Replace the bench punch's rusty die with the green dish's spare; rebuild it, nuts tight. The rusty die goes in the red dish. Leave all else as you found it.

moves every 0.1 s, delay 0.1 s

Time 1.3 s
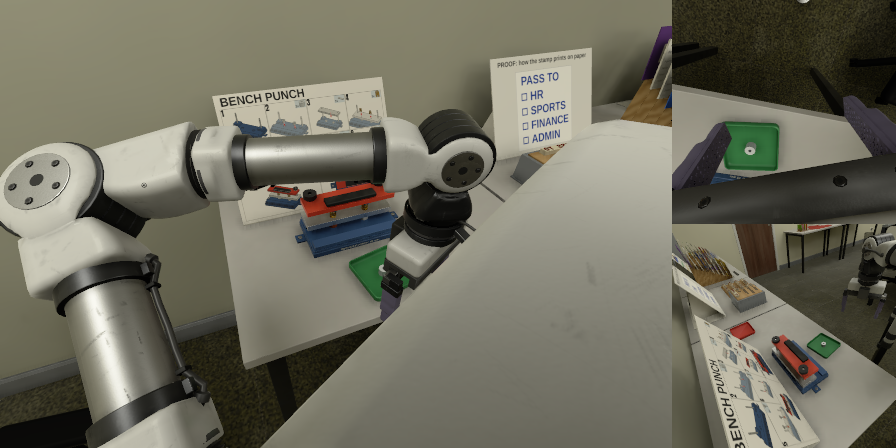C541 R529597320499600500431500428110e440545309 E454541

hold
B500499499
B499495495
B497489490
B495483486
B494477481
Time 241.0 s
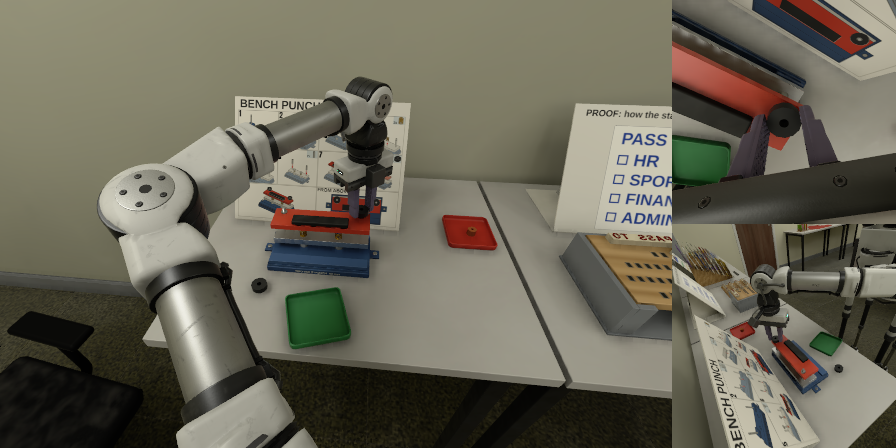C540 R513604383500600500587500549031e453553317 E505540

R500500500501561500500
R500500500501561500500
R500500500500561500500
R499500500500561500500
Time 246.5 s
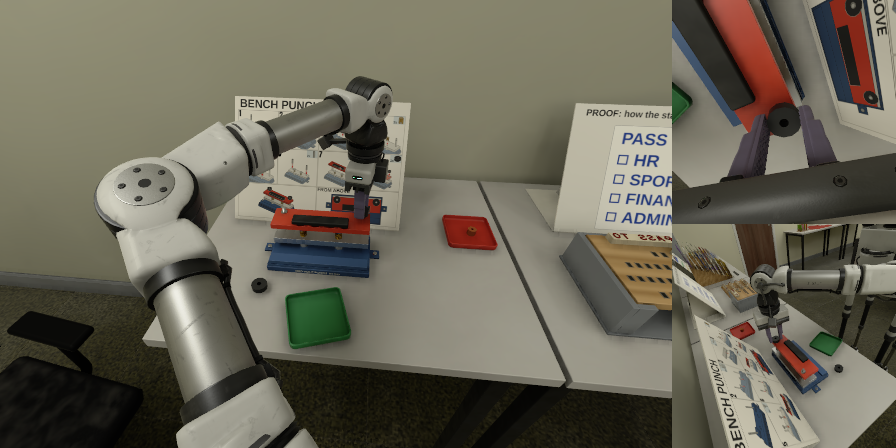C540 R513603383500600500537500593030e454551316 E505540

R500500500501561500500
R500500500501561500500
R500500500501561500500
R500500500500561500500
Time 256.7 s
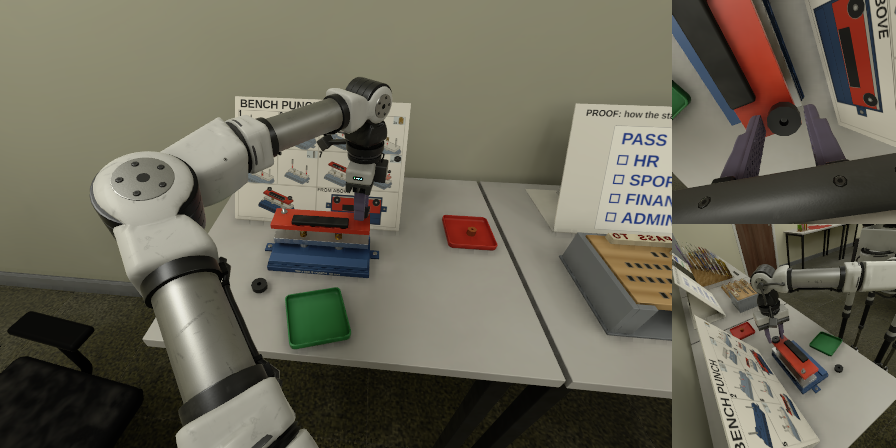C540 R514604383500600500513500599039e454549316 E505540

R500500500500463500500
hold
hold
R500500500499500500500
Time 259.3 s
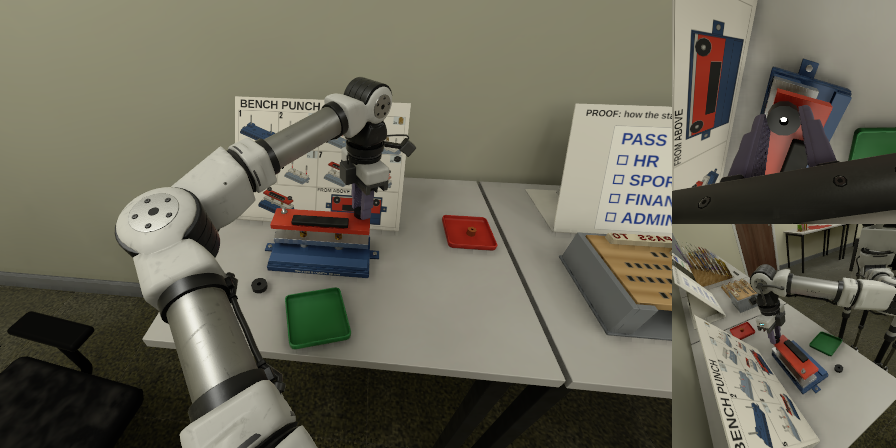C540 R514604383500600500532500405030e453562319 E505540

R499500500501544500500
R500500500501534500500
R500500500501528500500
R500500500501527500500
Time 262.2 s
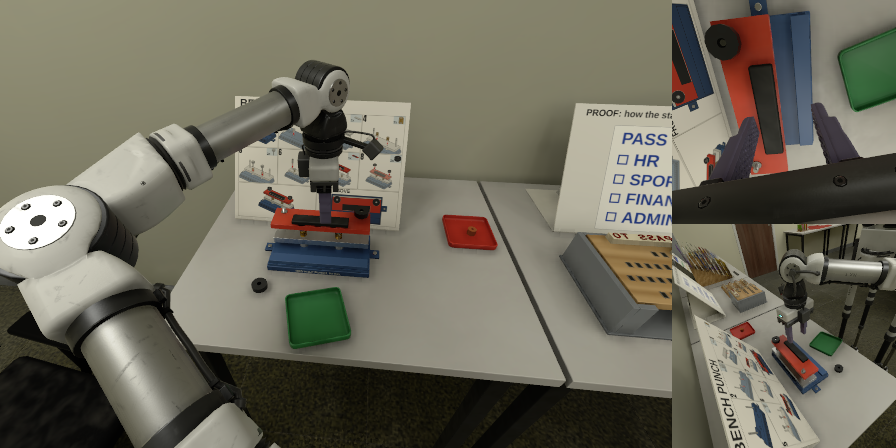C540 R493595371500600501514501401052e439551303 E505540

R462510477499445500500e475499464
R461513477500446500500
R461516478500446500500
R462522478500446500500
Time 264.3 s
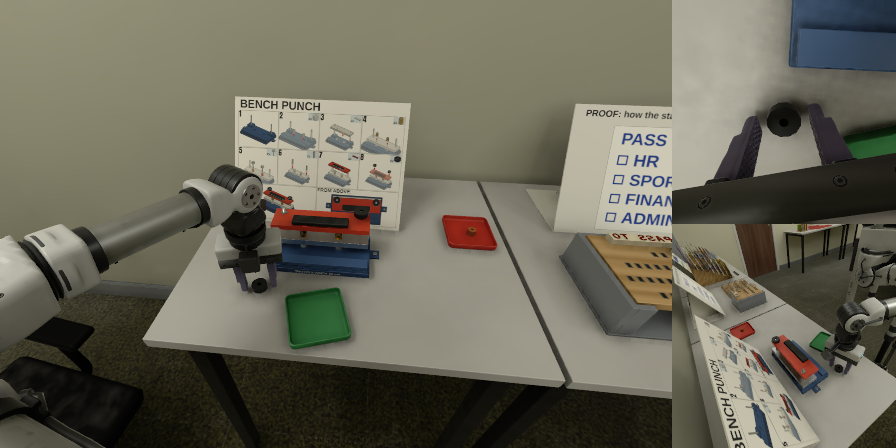C540 R462627351500600500598500518046e420556273 E505540

hold
R500500500500500500479
hold
hold
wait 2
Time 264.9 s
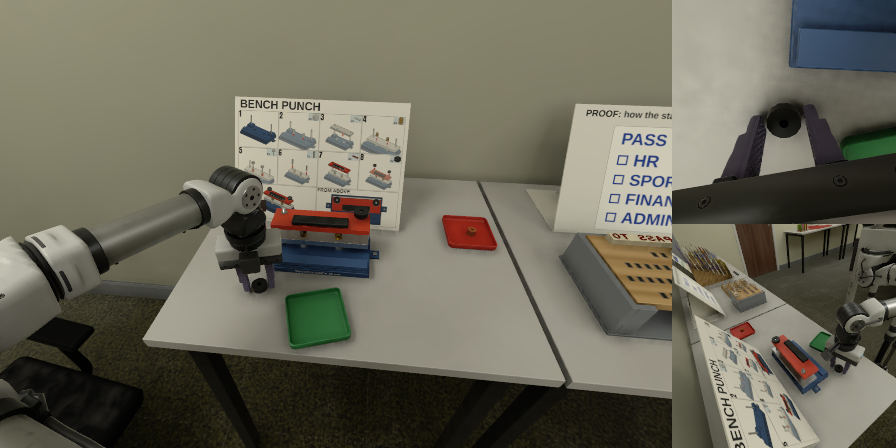C540 R462627351500600500598500518032e420556273 E505540

hold
hold
R500499500500500500491
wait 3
R500490500500495500500
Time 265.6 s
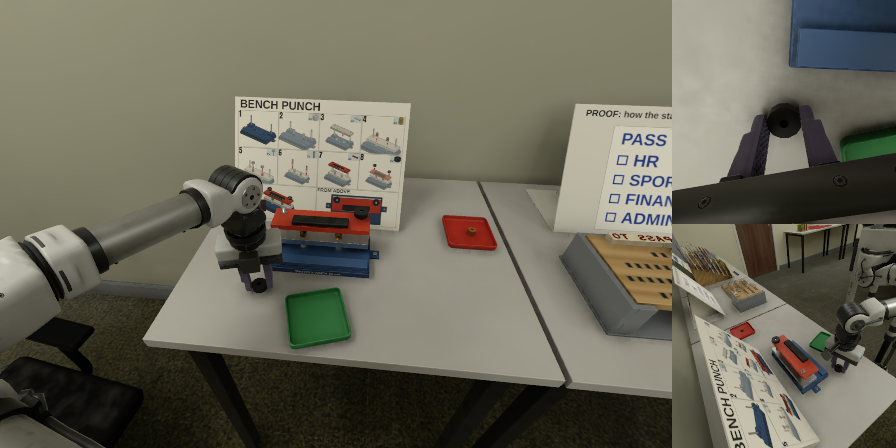C540 R462627351500600500598500518030e420556273 E505540

R501479502500488500500
R503468510500472500500e507484505
R505462518500457500500e508490513
R507464524500448499500e509498521
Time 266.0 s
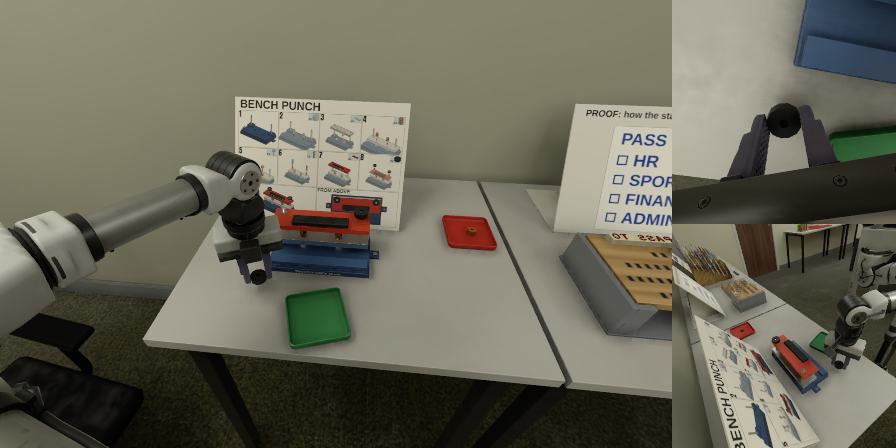C540 R462619353500600500592500538030e422551273 E505540

R508470527500446499500e511497525
R509475529499446500500e515493528
R509477530500445500500e516496530
R509480532500445500500e518494528
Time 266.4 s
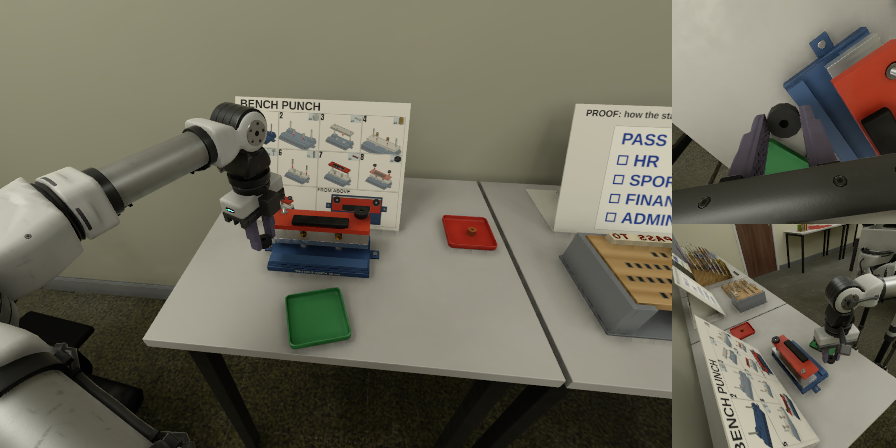C540 R465605364500600500539500592030e426549283 E505540

R509482534500446500500e523487528
R510482535500449500504e526485529
R510484535500454500500
R508488528500467500500
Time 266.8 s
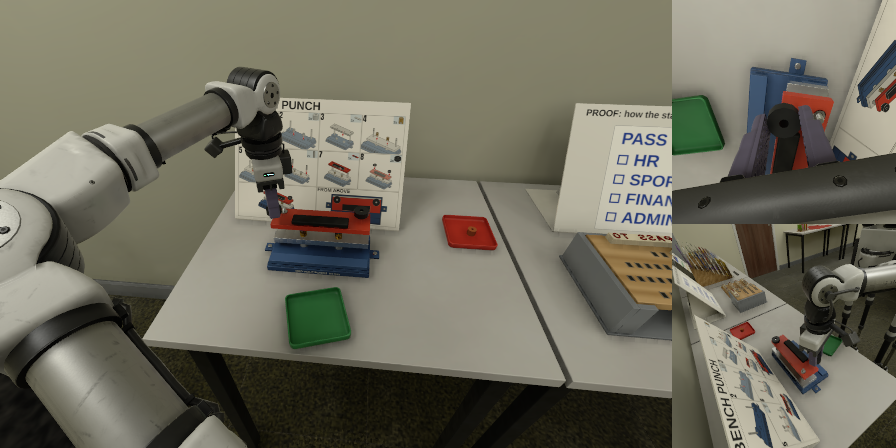C540 R469597378500600499463501593029e435545295 E505540

R505493518501480500500
R502497509501491500500
R501499503
hold
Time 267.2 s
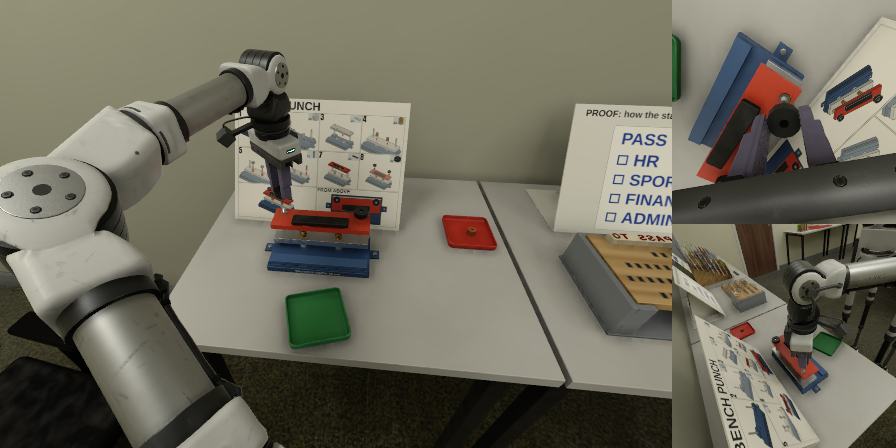C540 R471594387500600500433500575029e442543302 E505540

hold
hold
hold
R500506500
R499512499
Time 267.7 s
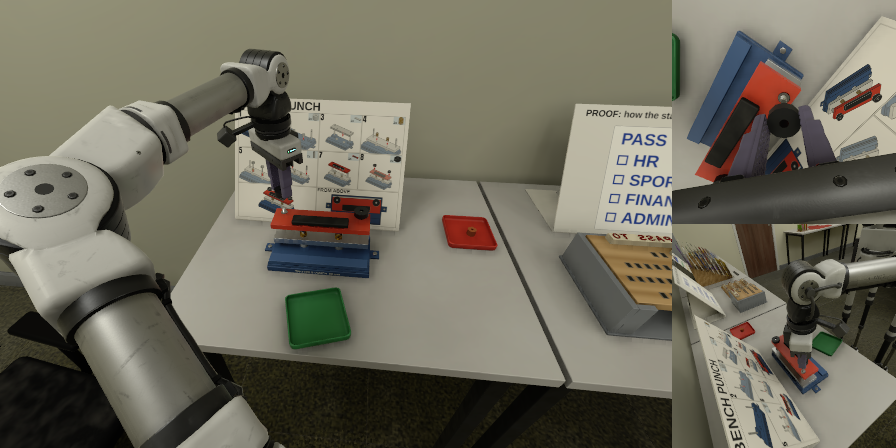C540 R471594387500600500433500575029e442543302 E505540

R499515499
R500514500
R500512500
R500509500
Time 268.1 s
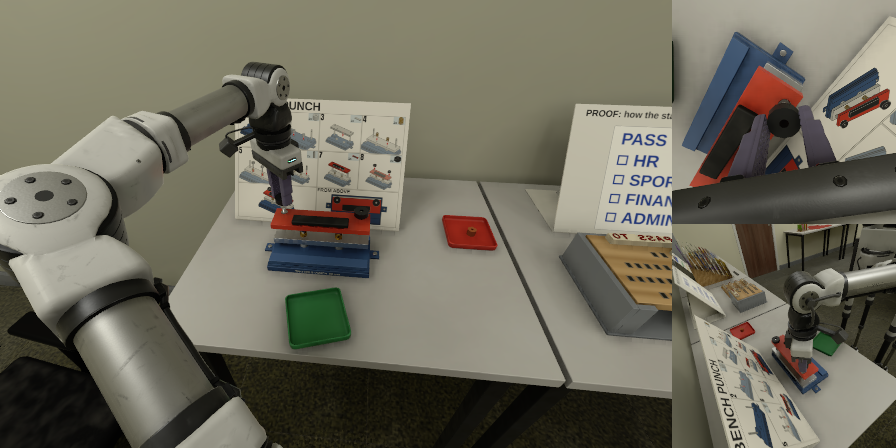C540 R471599387500600500433500575029e441545302 E505540

R500506500
R500504500
hold
hold
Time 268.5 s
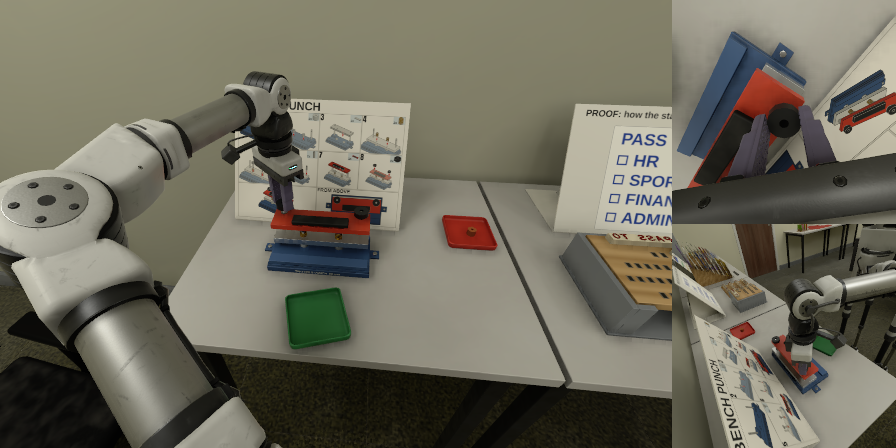C540 R471602387500600500434500575029e440546302 E505540

hold
R500502500500500500490
R500504500500504500500
R500503500500524500500
R500501500500547501500
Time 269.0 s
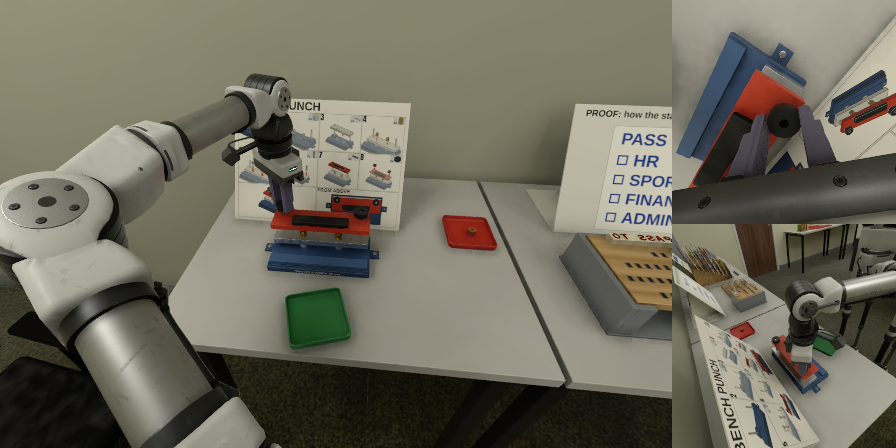C540 R471603387500600500435500576029e440547302 E505540

R500501500500559501500
R500501500501561500500
R500501500501561500500
R500501500501561500500
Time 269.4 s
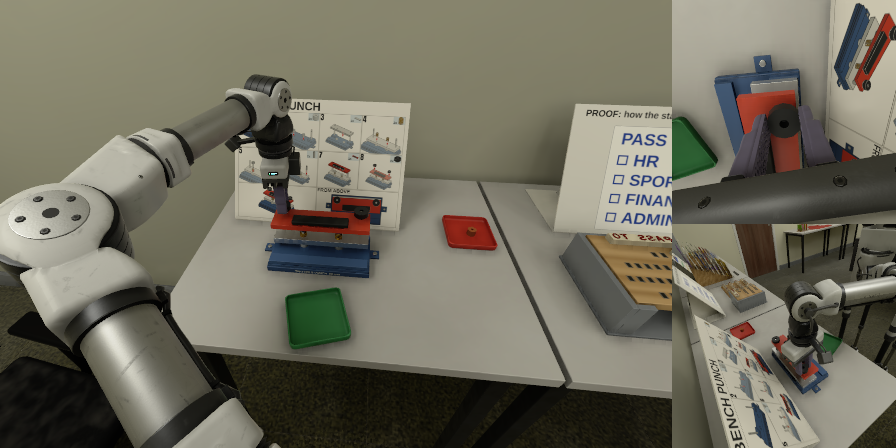C540 R471603387500600500506500600029e439551303 E505540

R500501500501561500500
R500501500501561500500
R500501500501561500500
R500501500501561500500
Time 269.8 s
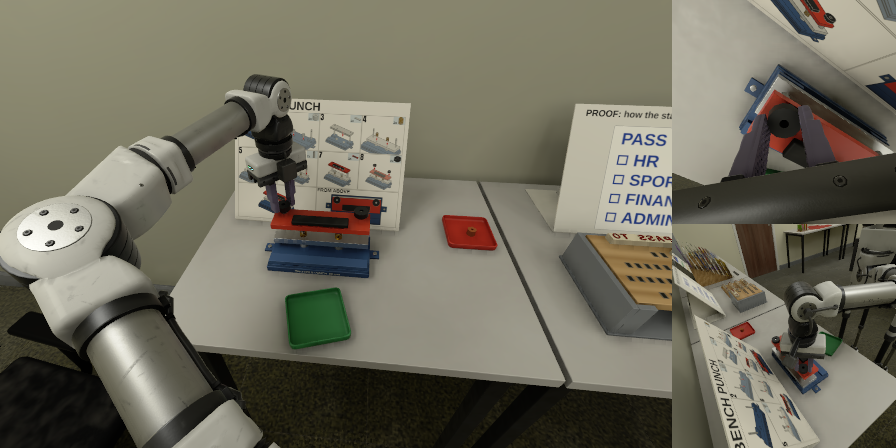C540 R471603387500600499582500558029e438555304 E505540

R500501500501561500500
R500501500501561500500
R500501500501561500500
R500501500500561500500
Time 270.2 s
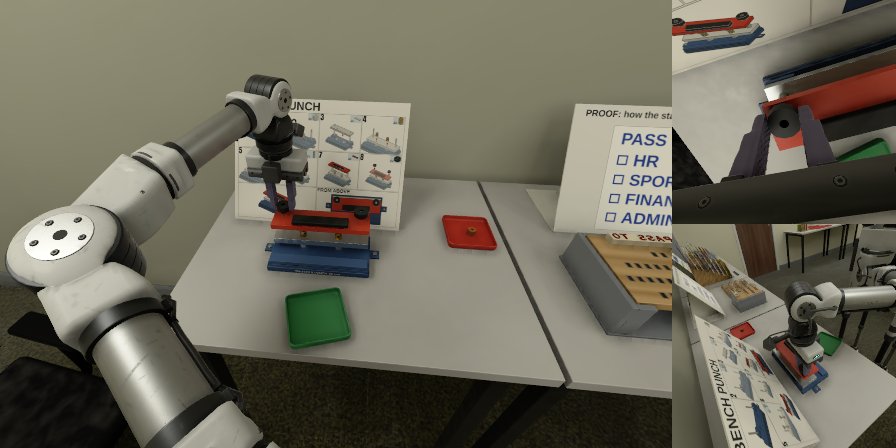C540 R471603387500600500596500472029e438558305 E505540

R500501500500561500500
R500501500500562500500
R500501500500562500500
R499501500500561500500
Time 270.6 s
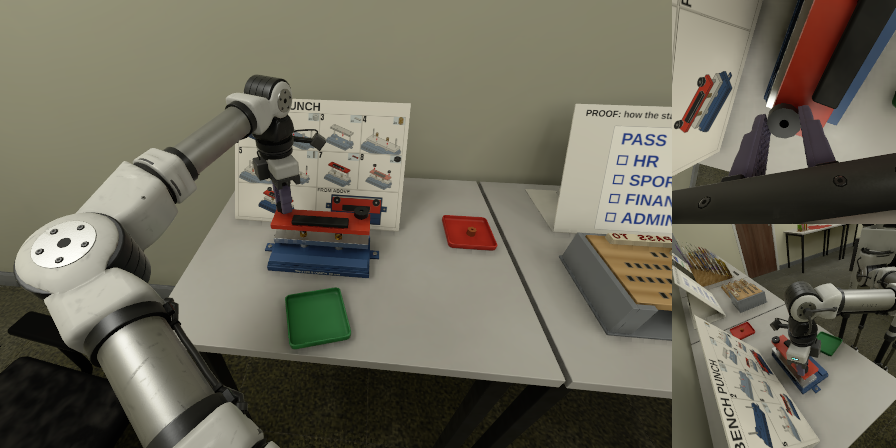C540 R471603387500600500538500408029e437561306 E505540

R499501500501561500500
R499501500501561500500e499497498
R499501500501561500500
R499501500501561501500
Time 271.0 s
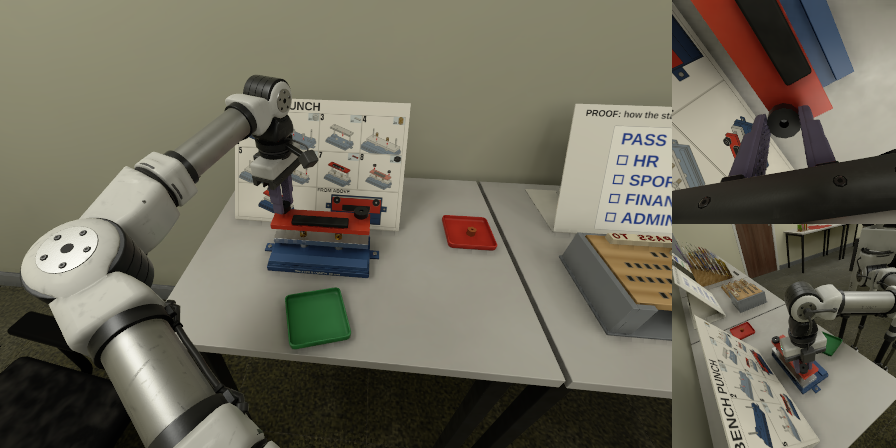C540 R471603387500600500452500412029e437562306 E505540

R499501500501561500500
R499501500501557500515
R499501500501536500510
R500501500501510500500
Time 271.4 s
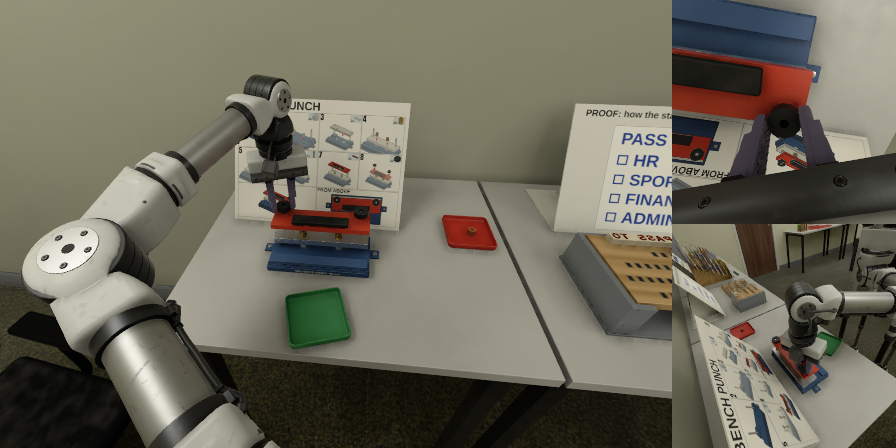C540 R471603387500600499402500481029e437563306 E505540

R500501500500478500500
R500501500500453500500
R500499500500442500500
R500499500500440500500
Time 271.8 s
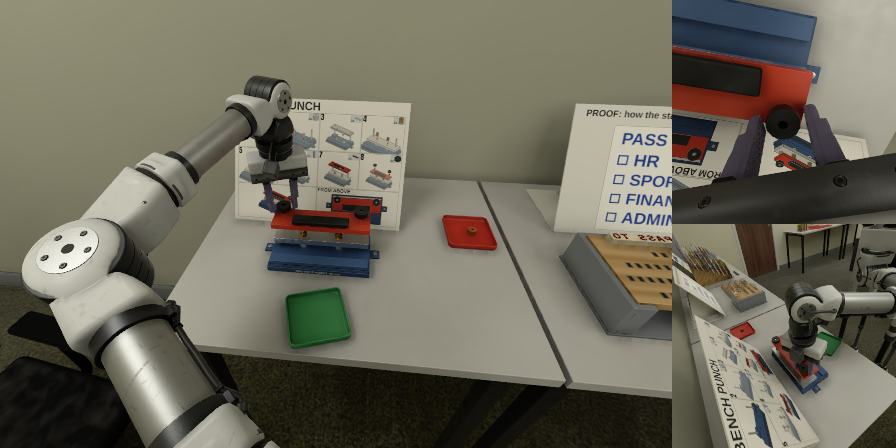C540 R471604387500600499409499460039e437563306 E505540

R500500500500440499500
R500500500500440499500
R500499501500440500500
R500499501500440500500
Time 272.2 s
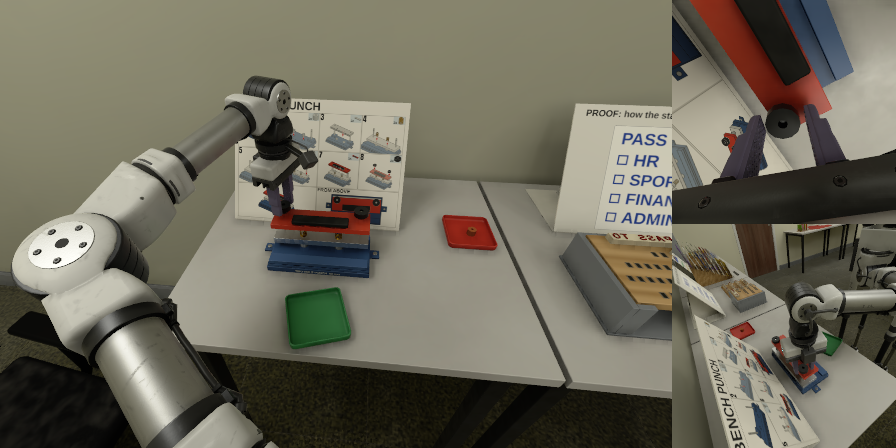C540 R471604387500600500473500404039e437560305 E505540

R501500500500440500500
R500500500500439500500
R500500500500439500500
R500500500500440499500
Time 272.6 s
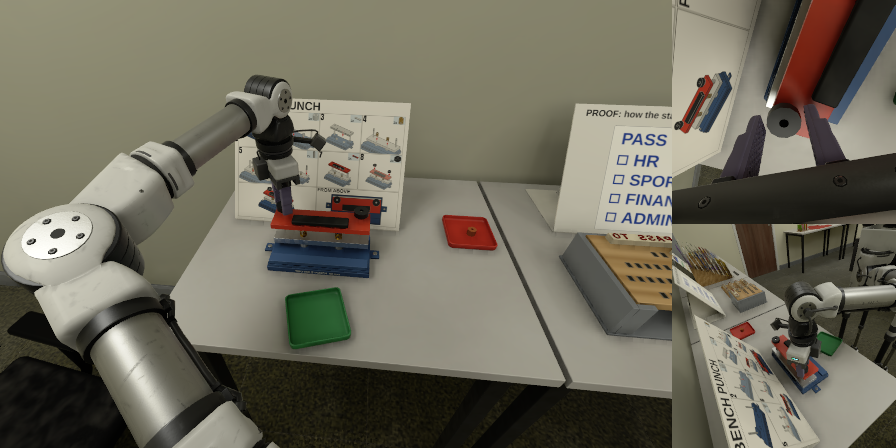C540 R471603387500600500557500418039e438557305 E505540

R500499500500440499500
R500500500500440500500
R500500500500440500500
R500500500500440500500
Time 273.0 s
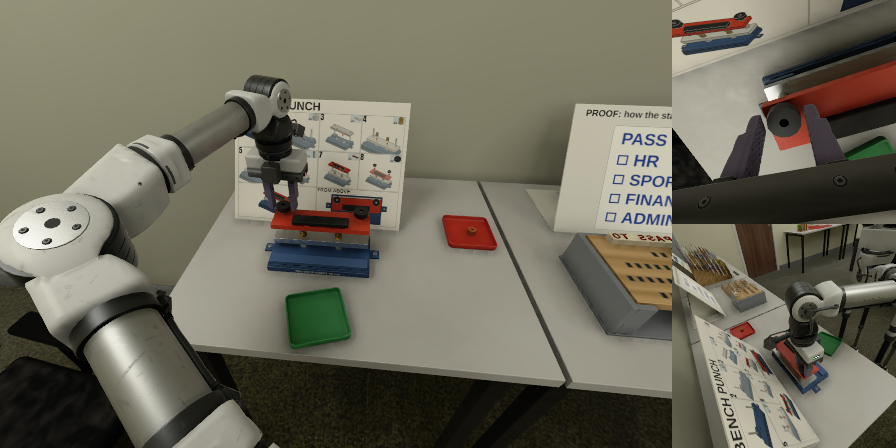C540 R471604387500600500600500492039e438553304 E505540

R500500500500440499500
R500500500500440499500
R500500500499440500500e501499500
R500500500499440500500
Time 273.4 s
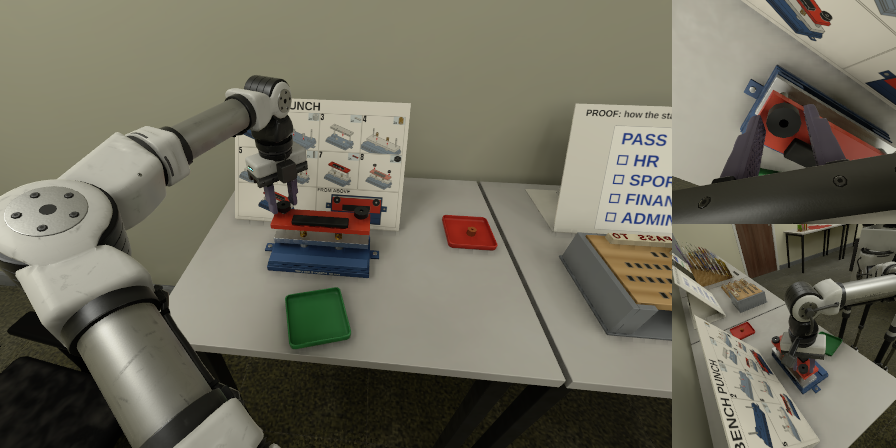C540 R471604387500600500570499572039e440548303 E505540

R500500500500440500500e501498500
R500499500500440500500e499503500
R500500500500440499500
R500501500500444499483
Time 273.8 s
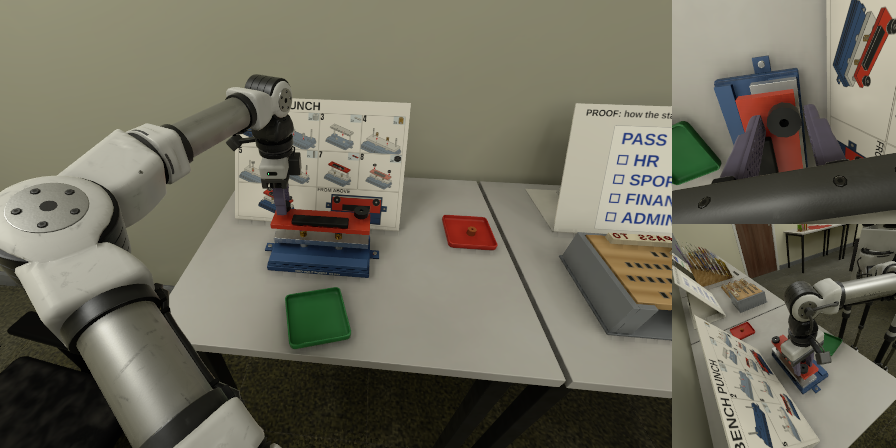C540 R471603387500600500489500599039e440549303 E505540

R500500500500464500500
R500499500500486500500
hold
R500500500
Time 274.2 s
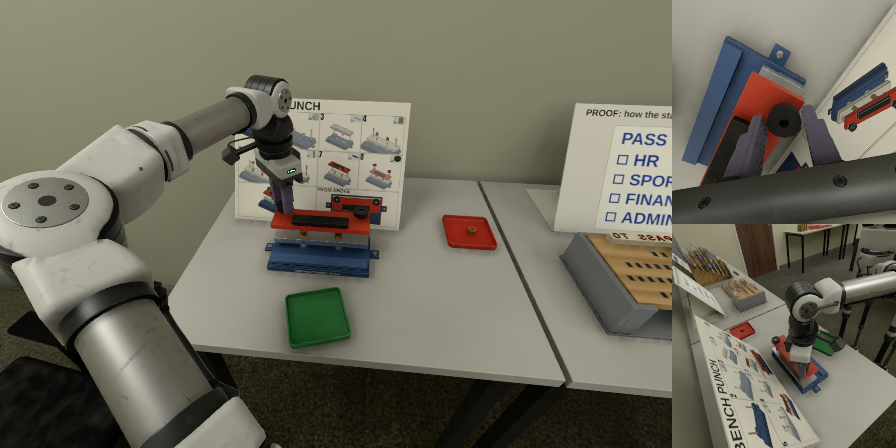C540 R471603387500600500439500579031e440546302 E505540

hold
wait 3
R500500500500525500500
R500500500500549500500
R500500500500560501500
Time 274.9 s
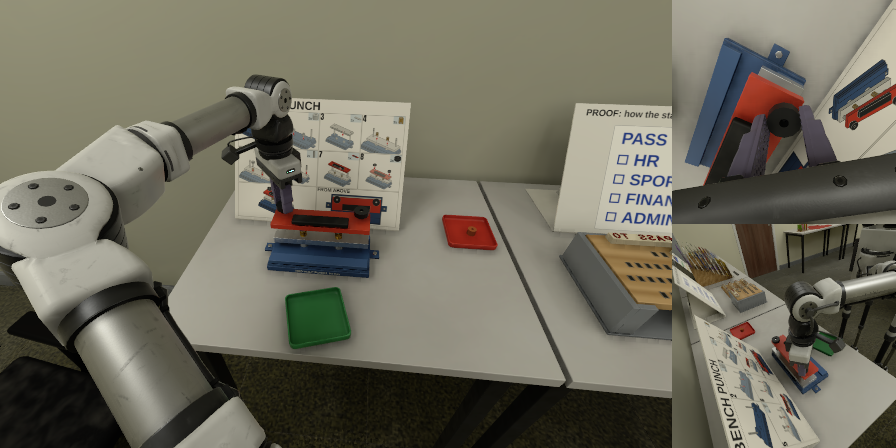C540 R471603387500600500450500587030e440547302 E505540

R500500500500561501500
R500500500500561500500
R500500500500561500500
R500500500501561500500
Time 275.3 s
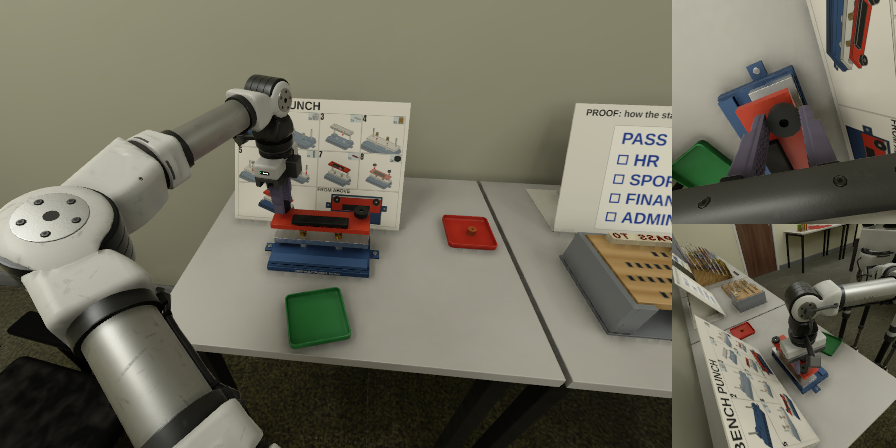C540 R471603387500600500535500594030e439552303 E505540

R500500500501561500500
R500500500500561500500
R500500500500561500500
R500500500501561500500
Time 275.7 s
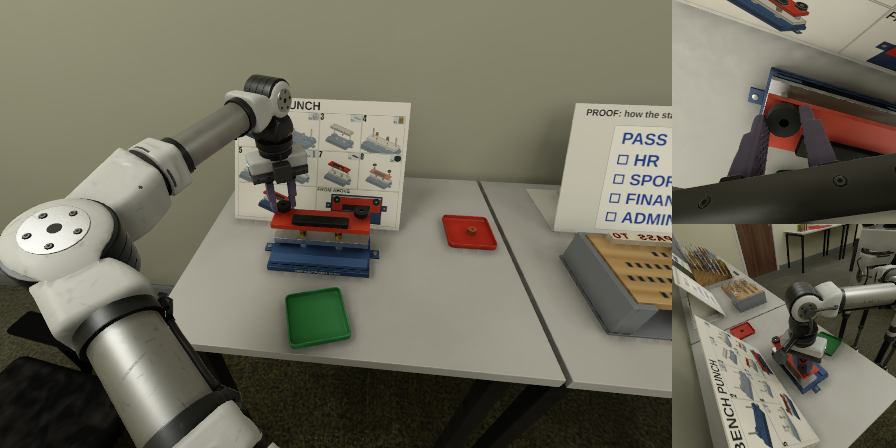C540 R471603387500600500595500531030e438556304 E505540

R500500500501561500500
R500500500500561500500
R500500500500562501500
R500500500501562500500
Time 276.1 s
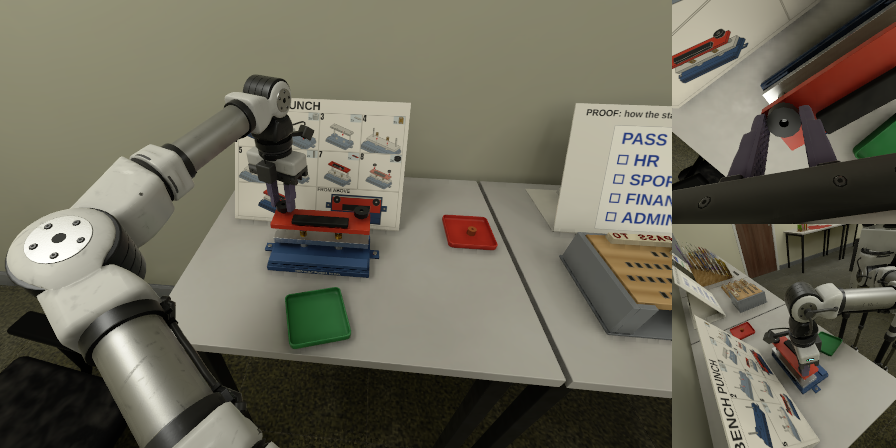C540 R471603387500600500584500445030e437559305 E505540

R500500500501561500500
R500500500501561500500
R500500500501561501500
R500500500501561500500
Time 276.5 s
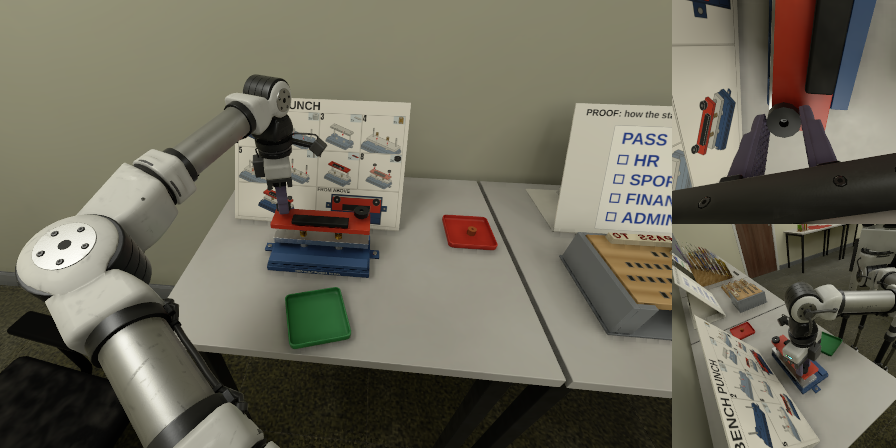C540 R471603387500600499509499400030e437562306 E505540

R500500500501561500500e499497498
R500500500501561500500
R500500500501561500500
R500500500500561500500
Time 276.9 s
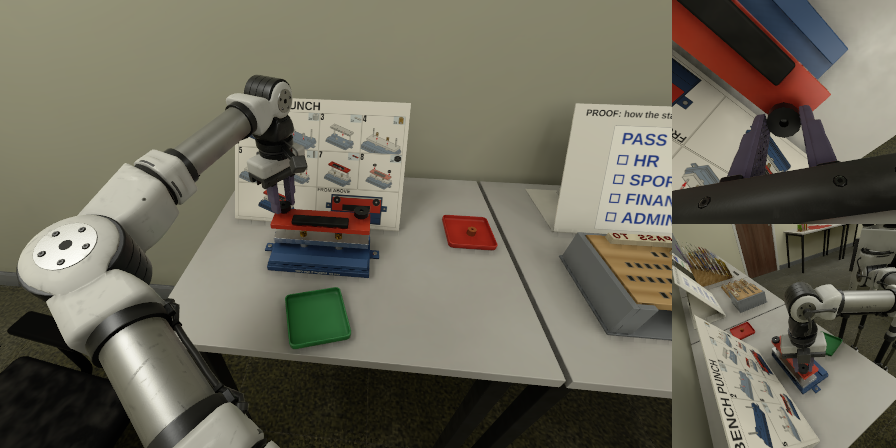C540 R471604387500600500428500430030e437562306 E505540

R500500500500557500514
R500500500500537500509
R500500500500510500500
R500500500500477500500
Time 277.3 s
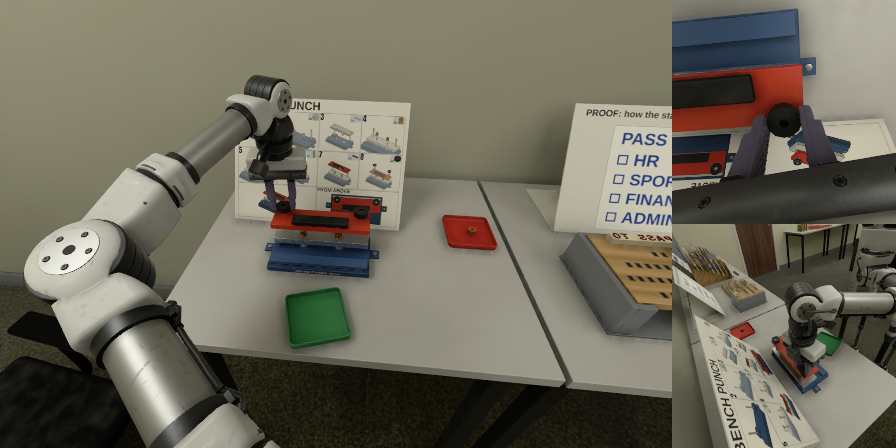C540 R471604387500600500400500498030e437564306 E505540

R500500500500453500500
R500500500500441500500
R500500500500439499500
R500500500500439499500
